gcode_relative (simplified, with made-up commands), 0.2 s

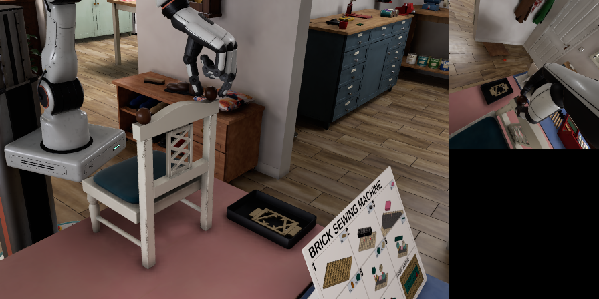R 636 -174 1146, 1 -1 -100, 98 22 1, 19, tips 20 38 176, 24 93 179, 9 63 105, -14 57 94, -30 56 84. Base. Camera 955 -1099 1460, -26 86 -44, 95 31 5

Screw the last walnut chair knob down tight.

G91 G1 X0.0 Y0.1 Z-0.6 A0.0 B0.0 C0.0 S10.0
M100 (thumb) -13.1 7.4 0.0
M100 (index) 12.1 -6.5 0.0
